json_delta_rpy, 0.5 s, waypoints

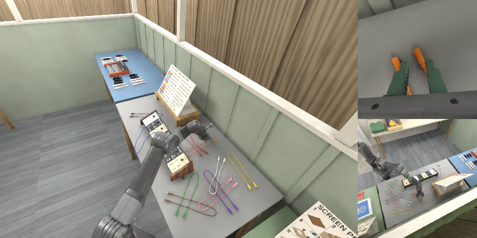R 893 -182 33, 41 -50 -76, -77 -63 0, 26. Base. Camera -45 -315 1012, 70 30 -65, 41 -91 2

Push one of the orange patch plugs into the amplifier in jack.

{"arm": {"position": {"x": 7.6, "y": -20.8, "z": -17.5}, "rotation": {"roll": -0.1, "pitch": 0.0, "yaw": -5.6}, "grip": 0.29}}
